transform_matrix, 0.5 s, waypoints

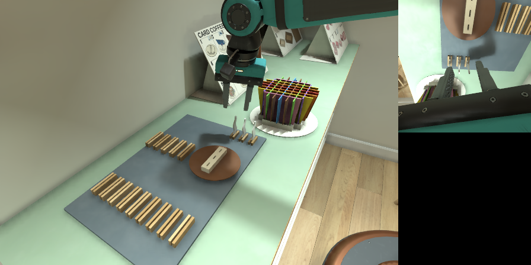R 614 -127 162, 8 -10 -99, 99 10 7, 42. Camera 502 420 462, 31 -76 -57, -94 -34 -5
matrix: -0.096 0.992 0.084 0.614 0.989 0.105 -0.100 -0.127 -0.108 0.073 -0.991 0.162; gripper: 0.042

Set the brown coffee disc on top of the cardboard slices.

matrix: 0.228 0.974 -0.001 0.648 0.974 -0.228 0.002 -0.049 0.002 -0.002 -1.000 0.140
